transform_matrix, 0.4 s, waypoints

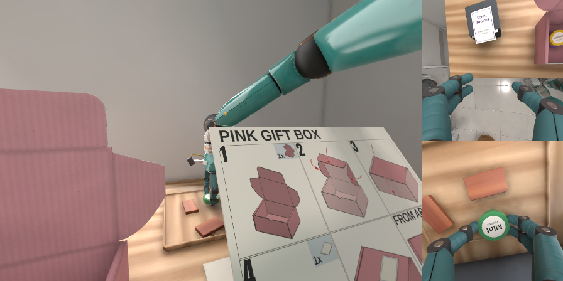R 519 -384 36, 3 3 -100, 82 -57 1, 47, tips 0 -32 145, 12 32 146, -12 33 146. L 422 311 221, 28 6 -96, -49 -85 -20, 68, tips 0 43 145, 12 -42 147, -12 -43 147. Base. Head -43 5. Camera 175 -63 266, 73 -68 -10, -68 -73 0
right matrix: 0.572 0.820 0.031 0.519 0.819 -0.573 0.035 -0.384 0.046 0.006 -0.999 0.036; gripper: 0.047; thumb: 0.000 -0.032 0.145; index: 0.012 0.032 0.146; middle: -0.012 0.033 0.146
left matrix: 0.826 -0.492 0.275 0.422 -0.525 -0.849 0.061 0.311 0.203 -0.195 -0.959 0.221; gripper: 0.068; thumb: 0.000 0.043 0.145; index: 0.012 -0.042 0.147; middle: -0.012 -0.043 0.147
base: 0.000 0.000 0.000
head: -0.751 0.095

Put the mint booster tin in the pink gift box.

right matrix: 0.566 0.801 0.193 0.499 0.819 -0.573 -0.025 -0.367 0.090 0.172 -0.981 0.107; gripper: 0.032; thumb: 0.000 -0.023 0.143; index: 0.012 0.024 0.145; middle: -0.012 0.026 0.145
left matrix: 0.826 -0.492 0.275 0.422 -0.526 -0.849 0.061 0.311 0.203 -0.195 -0.959 0.220; middle: -0.012 -0.042 0.147
